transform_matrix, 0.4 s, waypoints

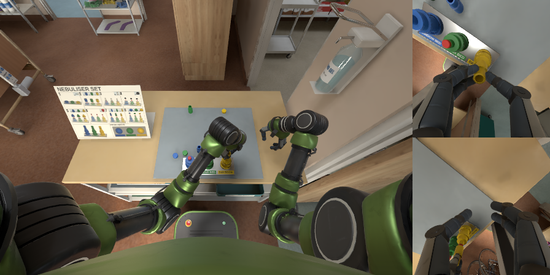R 454 -289 991, 0 0 -100, -72 -70 -1, 33, tips 0 -25 146, 12 25 147, -12 25 147. L 403 -103 977, -3 7 -100, 46 -89 -8, 10, tips 0 14 144, 12 -13 146, -12 -14 146. Base. Head 0 60. Camera 99 -1 1652, 50 0 -87, 0 -100 0
right matrix: 0.695 -0.719 0.002 0.454 -0.719 -0.695 0.005 -0.289 -0.002 -0.005 -1.000 0.991; gripper: 0.033; thumb: 0.000 -0.025 0.146; index: 0.012 0.025 0.147; middle: -0.012 0.025 0.147
left matrix: 0.890 0.455 -0.028 0.403 0.456 -0.887 0.072 -0.103 0.008 -0.077 -0.997 0.977; gripper: 0.010; thumb: 0.000 0.014 0.144; index: 0.012 -0.013 0.146; middle: -0.012 -0.014 0.146
base: 0.000 0.000 0.000
head: 0.000 1.050

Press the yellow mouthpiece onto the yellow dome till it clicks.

right matrix: 0.695 -0.719 0.002 0.454 -0.719 -0.695 0.004 -0.289 -0.001 -0.005 -1.000 0.991; thumb: 0.000 -0.026 0.146; middle: -0.012 0.024 0.147
left matrix: 0.890 0.455 -0.027 0.403 0.456 -0.887 0.071 -0.103 0.008 -0.076 -0.997 0.965; gripper: 0.000; thumb: 0.000 -0.002 0.138; index: 0.012 0.001 0.141; middle: -0.012 0.002 0.140
head: -0.002 1.050
